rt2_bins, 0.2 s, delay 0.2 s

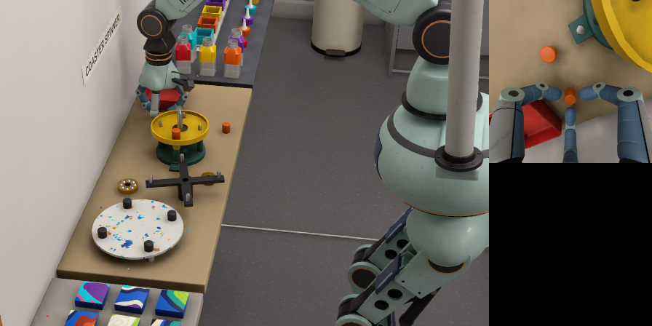R 594 11 816, 1 0 -100, 77 63 1, 31, tips 0 -24 132, 21 12 132, -21 12 133. Base. Camera -41 1542 1840, 22 -79 -57, -96 -28 2

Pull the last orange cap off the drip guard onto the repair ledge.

0 119 142 158 128 128 132 198 128 128 128 128 128 128 128 128 128 128 128 128
